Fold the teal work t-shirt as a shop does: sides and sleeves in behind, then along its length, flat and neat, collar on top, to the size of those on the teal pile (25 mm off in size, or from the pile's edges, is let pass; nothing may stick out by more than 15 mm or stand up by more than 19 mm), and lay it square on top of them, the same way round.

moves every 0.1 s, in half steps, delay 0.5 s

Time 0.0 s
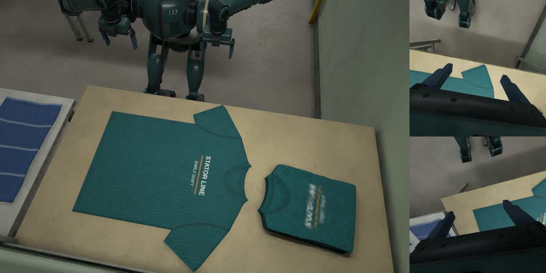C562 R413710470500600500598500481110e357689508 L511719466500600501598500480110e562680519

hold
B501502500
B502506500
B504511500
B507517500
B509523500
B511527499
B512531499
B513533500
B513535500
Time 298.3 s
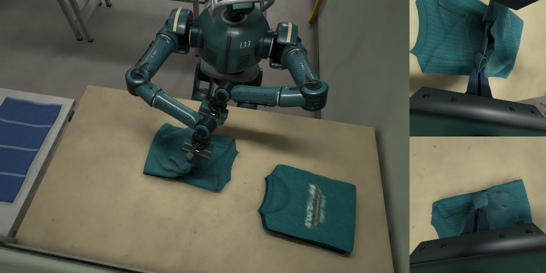C562 R488755353473593476406480527005e441696409 L500753394464592484408469526003e588680384

R529532492499500506500 L532532491
R525526494 L528528492500500502500e525512506
R519520495500498502500 L521520495
R513514496 L515514496
R509506497500500502500 L509508497
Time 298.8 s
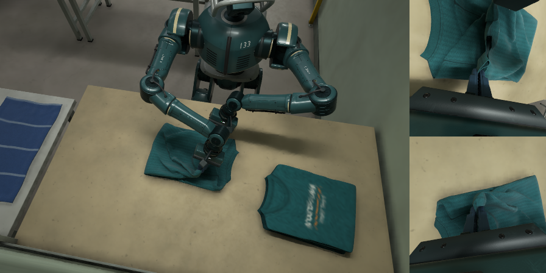C562 R497764351468592476407474526005e453701405 L510763391463591483409467525003e599687384

hold
hold
hold
hold
hold
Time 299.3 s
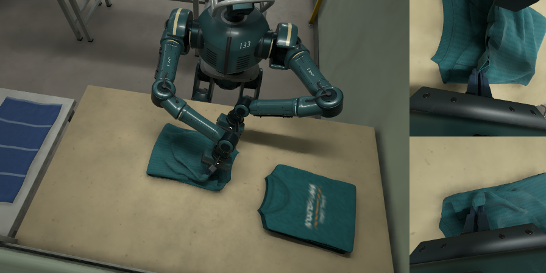C562 R504771349465591476408471525005e461705404 L516769389461590482409466525003e605690385

R502502500 L502502500
R504502499 L504504499500500502500
R507504497 L509508497502500502500
R509506495502500500500 L512510498
R511508496 L515512496502500502500
R513510496502500502500 L517512496
R513510496502500502500 L517514495502502502500
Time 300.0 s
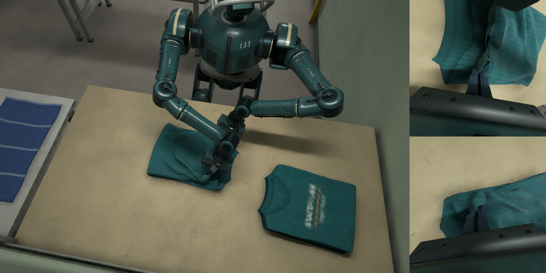C562 R504771349464590476408471526005e462705403 L517770389461590482409466525003e606691385

R511510494 L517514495503502505500
R513510494502500500500 L515514496
R513510496 L515514496504500503500
R511510496502500500500 L515514496504500503500
R509510495502502502500 L513512496501500504500
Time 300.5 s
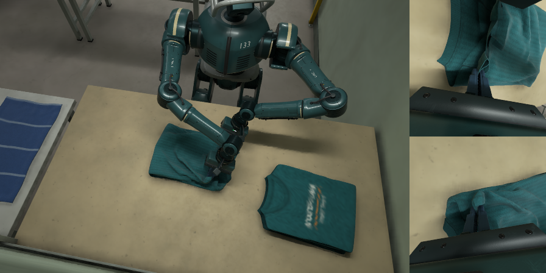C562 R507773348463590477408469525005e467707403 L520773388460590483410464525003e610693386

R509508497 L509508497502500502500
R507506497502500500500 L506506499
hold
hold
L500500500500500502500
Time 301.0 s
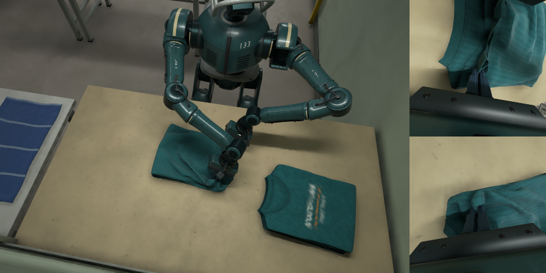C562 R510776346463590479409468525005e472709403 L525777387457589486411461524003e616696388

hold
hold
L504500499500500500532
L509500497e504490503
L509500497e506492503
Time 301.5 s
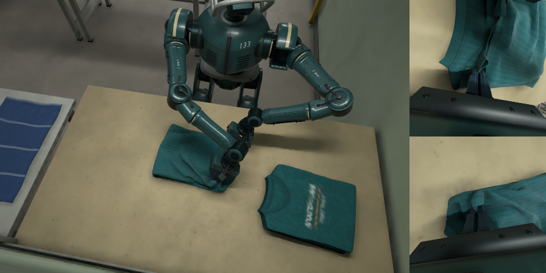C562 R511777346462590480409468525005e475710404 L526778386456589487412460524003e617697389

L509498497
L509500497
L509500497
L508500499
L510498500
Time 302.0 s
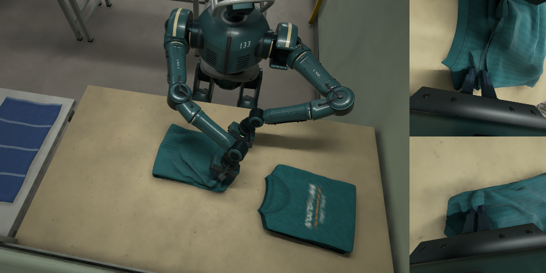C562 R511777346462590480409468525005e475710404 L527778386455589487412459524020e618696390

L510498498
L513500496
L517500495
L519498495
L517496495
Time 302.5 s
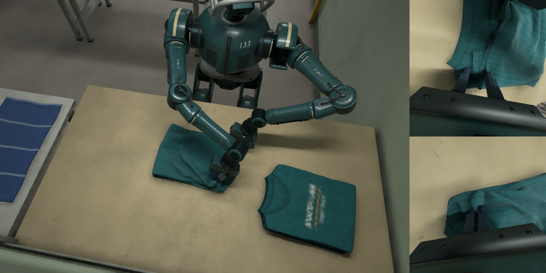C562 R511777346462590480409468525005e475710404 L529778386455589487412459524035e621696391

L513494496
L509488495502502498500
L505480495
L501476494e511496508
L501476494502500500500e511500508
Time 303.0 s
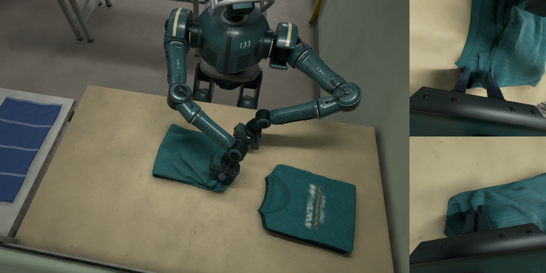C562 R511777346462590480409468525005e475710404 L533777384455588487412459524035e624695393

L501480494
L499484496
hold
hold
hold
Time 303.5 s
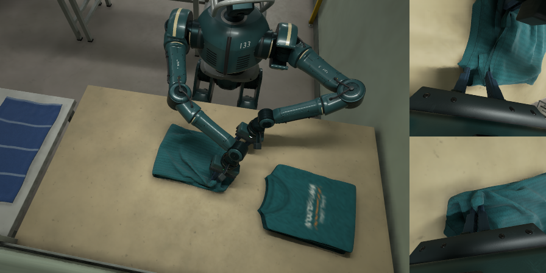C562 R511777346462590480409468525005e475710404 L535773383456589488412459525035e627693395

L496500501501500496504
L491502505499500492500
L487502506498500488500
L482504509498498486500
L478506509497498481500
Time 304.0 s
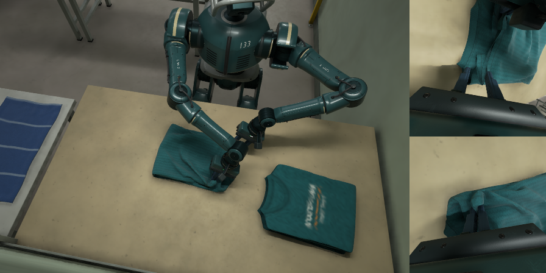C562 R511777346462590480409468525005e475710404 L535770382456589489412459524035e628692396

L476508511497500477500
L476508511497500477500
L478508511497498477500
L480510509497498477500
L482512509497498479500e430488483
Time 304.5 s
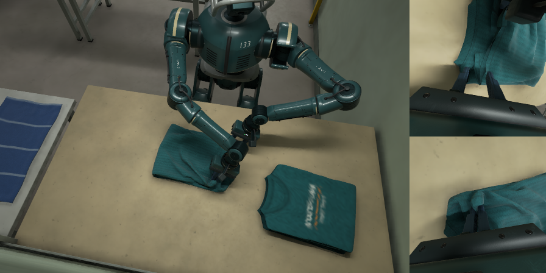C562 R511777346462590480409468525005e476710404 L532771384465593488408469524039e621690392

L485512508499498482500
L487510506499498482500
L491508505500498486500
L493506503499498492500
L498504502499500496500
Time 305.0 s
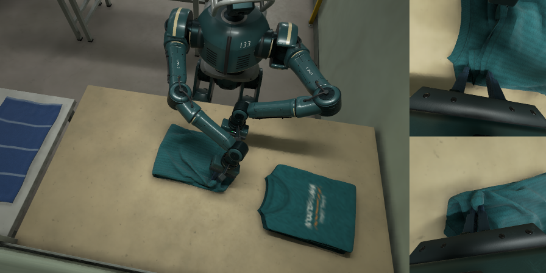C562 R511777346462590480409468525005e476710404 L525773387486598485404490524039e602688384

hold
hold
hold
L500502500
L502504498
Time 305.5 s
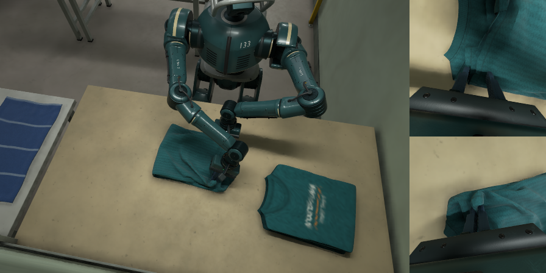C562 R511777346462590480409468525005e475710404 L523776388499599484403502522039e589687382

L504508499500500498500
L504510499501498496500
L504512499
L504512501498500498500
L502512500
L500510500
L500508498
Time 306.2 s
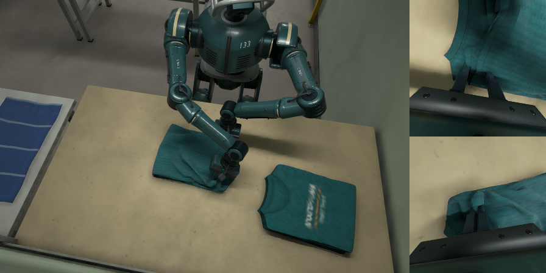C562 R511777346462590480409468525005e475710404 L523777388499599484403503523039e588687382

L500506500
hold
hold
hold
L496502501500500498490
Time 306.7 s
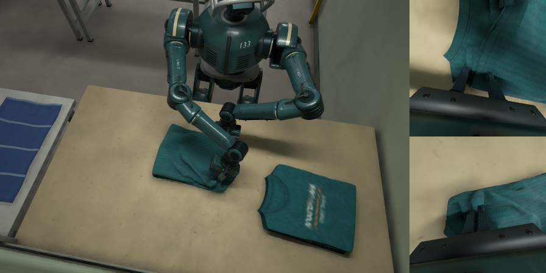C562 R511777346462590480409468525005e475710404 L524780388501599483403505522039e587689382

L492502501500500498490
L490502502501500496490
L491502503499500496490
L494502501498500498490
hold
hold
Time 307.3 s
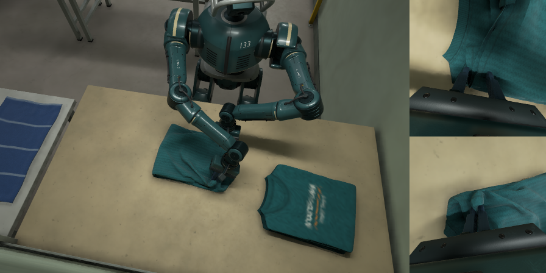C562 R511777346462590480409468525005e475710404 L524780388502599483403506522037e586690381

hold
hold
L496500501500500500490
L492502501500500500490
L490502502500500500495
L490502502500500502495
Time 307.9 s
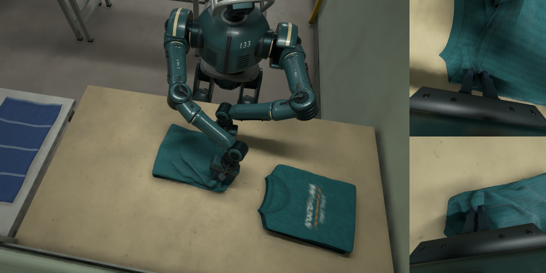C562 R511777346462590480409468525005e475710404 L522781389504598483403508522019e583690381

hold
hold
hold
L500496500502500502490
L500492500501500504500
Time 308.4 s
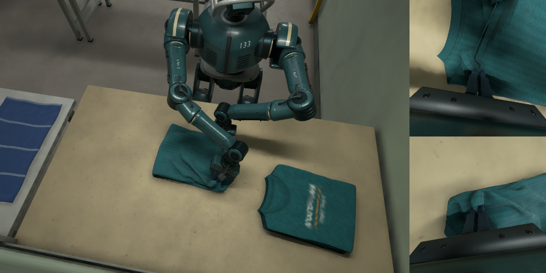C562 R511777346462590480409468525005e475710404 L520781389504598483403508522004e582690381

L502488500501500508500
L504484501500502512500
L506484499502502514500
L509486497502500514500
L510488498502500514500e542492506
L512488498502500514500
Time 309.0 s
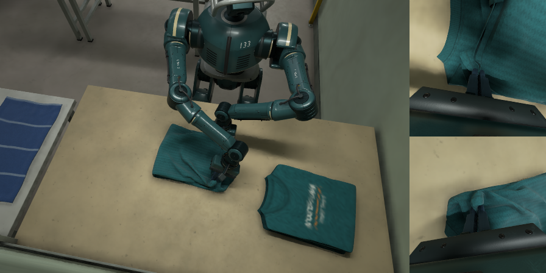C562 R511777346462590480409468525005e475710404 L520780389501599483403505522003e583690381

L514490498502500514500
L514494498502500512500
L512498498501500508500
L508500499499500504500
L504500499500500502500
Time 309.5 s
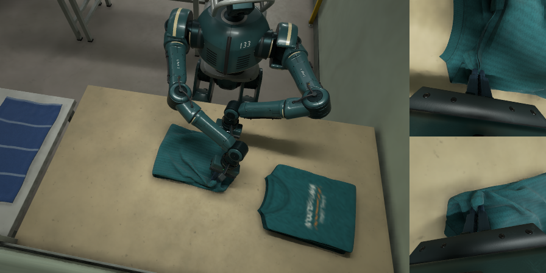C562 R511777346462590480409468525005e475710404 L522776389488598485403491523003e593689382

hold
hold
hold
hold
L502500500502500502500
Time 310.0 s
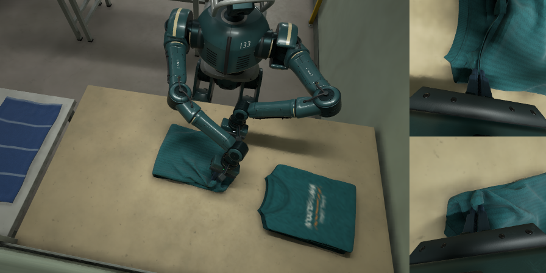C562 R511777346462590480409468525005e475710404 L525775388480597485404483523003e603689384

R502500500 L504502501501500504500
R504500499 L506502499501500504500
R507500497 L508502499499502506500
R507500497498500498500 L510504500501502506500
R507498497 L512504500501500508500
R507498497 L512504498501500508500
R509500497500500498500 L512504498501500508500
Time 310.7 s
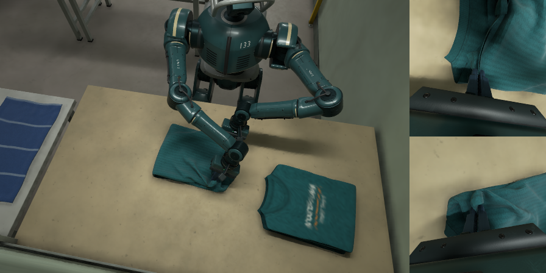C562 R511777346462590480409468525005e476710404 L526775388478596486404481522003e605690385

R509500497 L512504498503500509500
R507500497498500498500 L510504498503502509500
R507500497 L510504500501502506500
R504500499 L508504499499500506500
R504498499500500498500 L506502499
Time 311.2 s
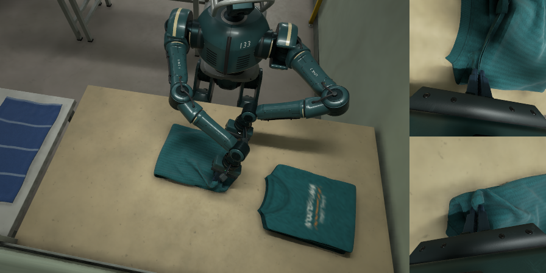C562 R513777345463591480409469526005e477710404 L528776387471595486406475523003e611691387

L506502499502500502500
hold
hold
hold
hold
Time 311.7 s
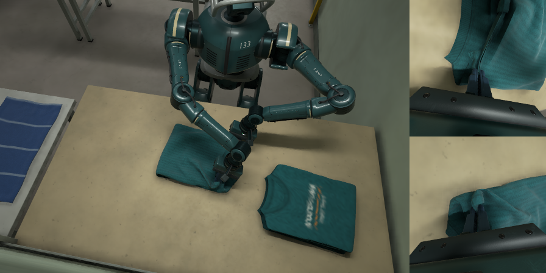C562 R515777344465591479408470526005e478710404 L531777387465593487408469523003e618694390

hold
R504502499498500500530 L504500499500500502532
R507502497498500498500 L506500499
R509502495 L508502499
R509500495498500498500 L509502497
R510500498497498495500 L510502498
R509500497 L509502497e504490503
R509502495498500498500 L509502497e502490502
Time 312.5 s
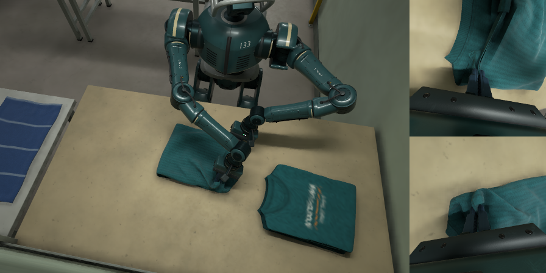C562 R515777344465591479408471526009e479710404 L532777387464593488408468523007e620694391

R511502496499500496500 L509502497e506496503
R511502496497500495500 L512502498500500498500e507502505
R513502494497500495500 L513502496499502496500
R520500491495500491500 L517502495497502495500
R524498488494500487500 L521500495497502495500
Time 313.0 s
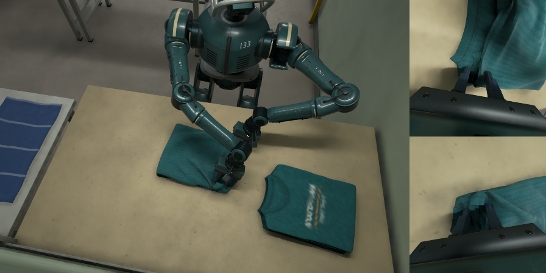C562 R518777343468592477407474526035e479710404 L534777386464592488408467523035e622694392

R522496489496500487500 L519496495495502493500
R517492493496500489500 L515490496495500491500
R513480496496500489500 L510478498495500491500
R509468497497500491500 L507466497495500491500
R504466499499500492500 L502464498497500491500
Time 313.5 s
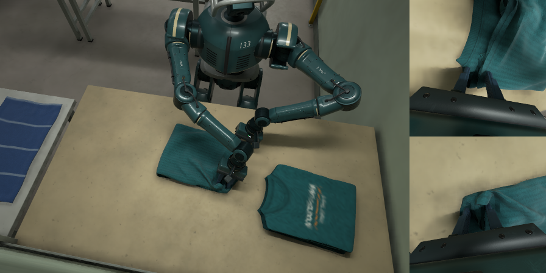C562 R521777341473593475406480526035e481711405 L538778385466593487408469524035e624693393

R502470500499500492500 L500468500497500491500
R496472499499500494500 L496472501495498491500e481472493
R494474501501500494500 L491476505497498491500
R490478502501500494500 L485478508498500490500
R485478504501500494500 L478478509498500490500
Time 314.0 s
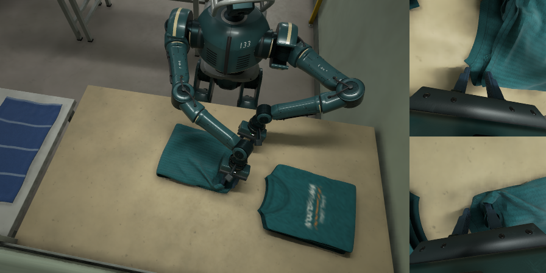C562 R526773340483594471404491527035e479709404 L542773384472595483406477526035e625689394

R483480505 L476480511497500491500
R483484505503500496500 L478484509497500491500
R487490504 L483490507499500494500
R490494500500500498500 L487494506
R496496501 L493496503500500498500
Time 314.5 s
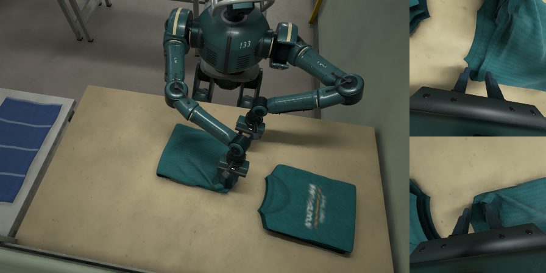C562 R525766340489595471404497527035e472705403 L540766385480596480405486526035e619683392

hold
hold
hold
R498502500 L498500500
R496502501 L494500501 B501502500
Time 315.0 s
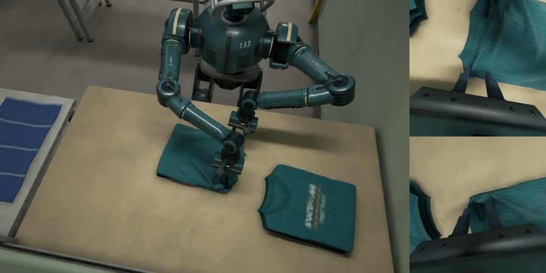C562 R521762341492596472404500527035e466703403 L535762387487597479404493527035e610679389

R489500504 L489502504 B501505500
R485500506 L487502506 B501508500
R483500507 L483500507 B502510499
R480500509 L478498511e473492494 B503512499
R476500511 L476500511 B503513500
R474500512 L474500510 B503514500
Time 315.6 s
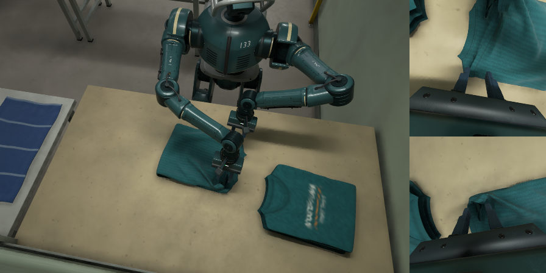C562 R520762341492596472404500527035e465703403 L534762387487597479404493527035e609679388

R474498512 L474500512 B503515499
R474500512 L474500512 B503515499
R474500510 L474500510 B503514499
R476500511 L476500511 B503512500
R480500509 L478500509 B503511500
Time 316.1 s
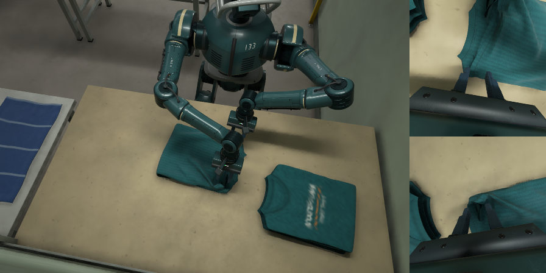C562 R520762341492596472404500527035e464703401 L534762387487597479404493527035e608678384

R483502507 L483500507 B502509500
R487500506 L487500506 B501507499
R491500505 L491500505 B501505500
L495500503
hold
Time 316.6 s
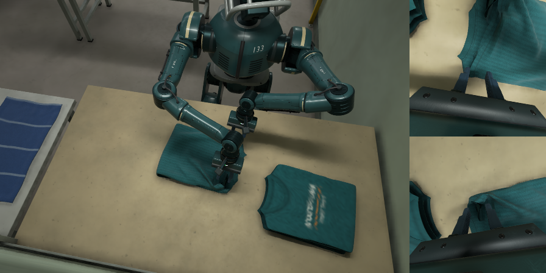C562 R520762341492596472404500527035e463703400 L534762387487597479404493527035e607678379

hold
R493500505502500502465 L491502503500500500465
R487502508 L484504502500500498500
R478506511503500505500 L475508504
R472510514505500507500 L469510505500500498500
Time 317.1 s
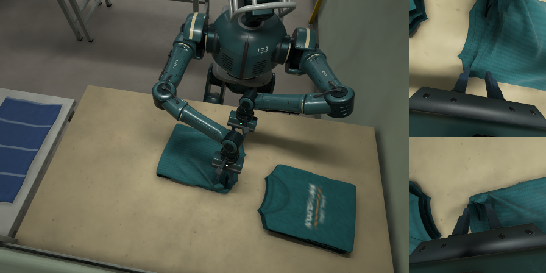C562 R521762341492596472404500527035e463703400 L534762387487597479404493527035e606679377

R469512518507500509500 L463516506501500496500
R467516519507500509500 L461520506501500496500
R469518518507500509500 L465522507501500496500
R476520514506500511500 L469524505501500496500
R480522511508500511500 L475528504501500496500
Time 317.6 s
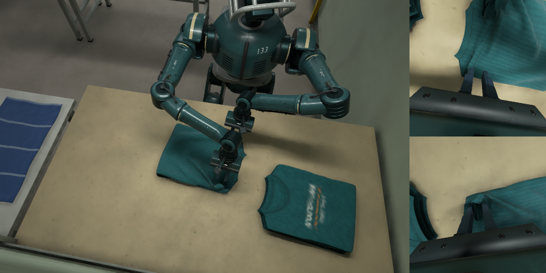C562 R518762343490596473404497527017e461702400 L531763388488597479404494527015e602680376

R484524510509500509500 L479528503501500496500
R491524507505500509500 L484530502
R495526503503500507500 L488532502e475514502
R498528500 L491532503500500500500e482516501
R500526500 L494530501e484518502
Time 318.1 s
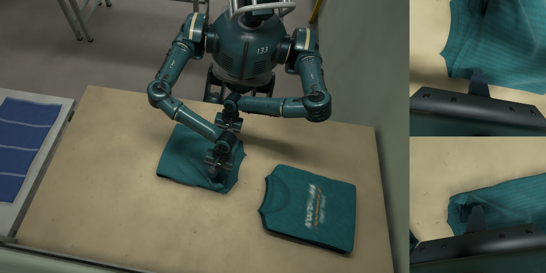C562 R510767347481596479405487527000e458703401 L521768390492598480404498527000e589684376

R500522500 L498524500
R500514498 L498516500
R500508498
L500504500
hold
